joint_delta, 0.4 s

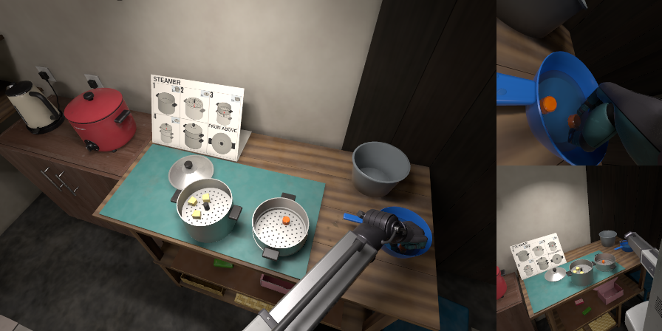R joints 9 83 258 -31 -49 23, 872 -198 28, -5 -29 -96, 91 -40 7, 12, tips 15 24 122, 15 66 123, 6 36 86, -8 31 78, -18 32 70. Torso joints 622. Base. Camera 319 -100 889, 46 45 -77, 63 -77 -7

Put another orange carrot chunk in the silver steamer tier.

R500495501498505504488t501513497i502487498m500499497r500499497l500500498 B500500500
